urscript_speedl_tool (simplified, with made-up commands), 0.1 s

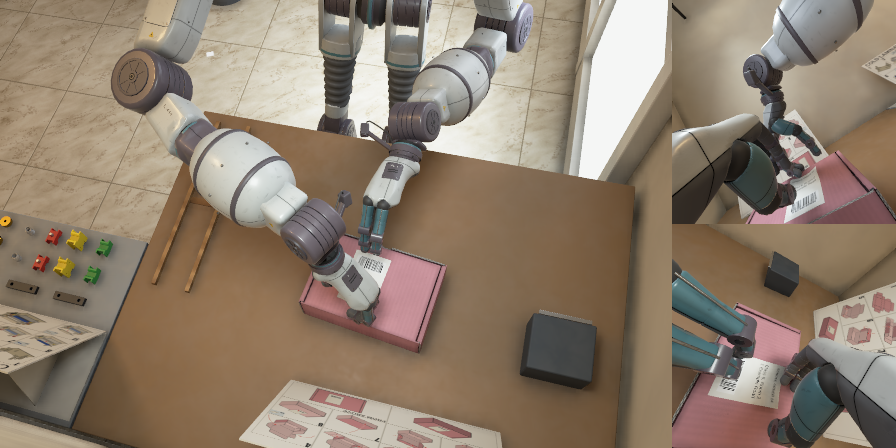R -87 1177 415, -31 94 14, 73 33 -60, 56, tips 22 20 153, 30 97 155, 6 96 154. L -25 1147 516, -21 74 -64, 23 67 71, 24, tips 21 -36 153, 30 -80 155, 5 -81 154. Base. Camera 2087, -8 90 43, 100 8 0

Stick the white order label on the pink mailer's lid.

right: speedl(in_tool([0.000, 0.000, 0.000, 0.00, 0.00, 0.00]), a=5)
right: rq_move(111)
right: set_thumb([0.000, 0.000, 0.000])
right: set_index([0.000, 0.000, 0.000])
right: set_middle([0.000, 0.000, 0.000])
left: speedl(in_tool([0.000, 0.000, 0.000, 0.00, 0.00, 0.00]), a=5)
left: rq_move(203)
left: set_thumb([0.000, 0.000, 0.000])
left: set_index([0.000, 0.000, 0.000])
left: set_middle([0.000, 0.000, 0.000])
set_base([0.000, 0.000, 0.00])
